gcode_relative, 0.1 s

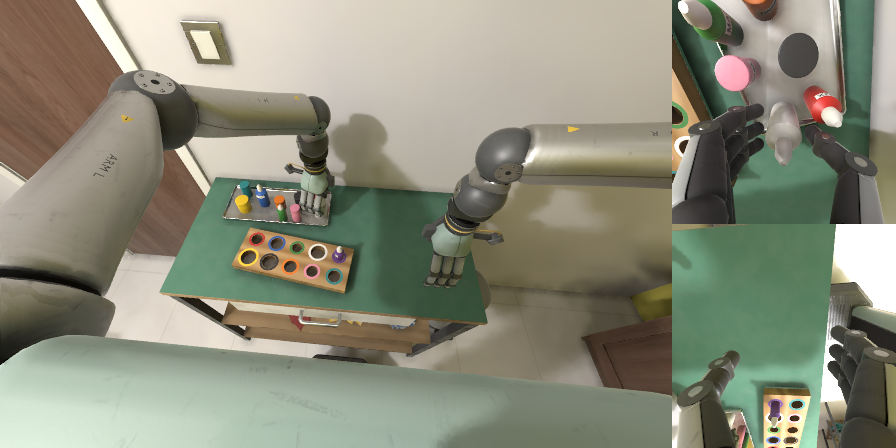R 415 -206 941, -1 0 -100, -100 0 1, 105, tips 0 -62 145, 23 60 147, 0 60 147, -23 60 147. L 621 103 868, 0 -1 -100, 94 -35 1, 47, tips 0 34 145, 23 -31 147, 0 -31 147, -23 -31 147. Base. Head 5 56. Camera 127 5 1492, 55 5 -83, 9 -100 0

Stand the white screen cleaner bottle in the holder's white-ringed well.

T1 G91 G1 X0.0 Y0.0 Z0.0 A0.0 B0.0 C0.0 S105.6
T2 G91 G1 X0.0 Y0.0 Z0.0 A0.0 B0.0 C0.0 S37.5
T2 M100 (thumb) 0.0 5.8 0.0
T2 M100 (index) 0.0 -7.6 0.0
T2 M100 (middle) 0.0 -6.5 0.0
T2 M100 (ring) 0.0 -7.5 0.0
